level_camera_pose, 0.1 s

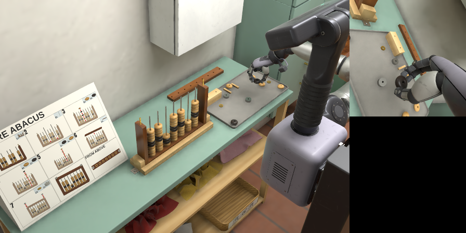R 326 970 1311, 1 100 0, -92 1 39, 21, tips 12 23 104, 20 57 105, 5 56 105, -9 35 50. Base. Camera 1086, 0 66 75, 100 0 0
R582742578501600500408501539021t500500500i500500500m500500500r500500500 B500500500

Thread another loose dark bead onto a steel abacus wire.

R571734568500600500411500545006t500505499i500497499m500498500
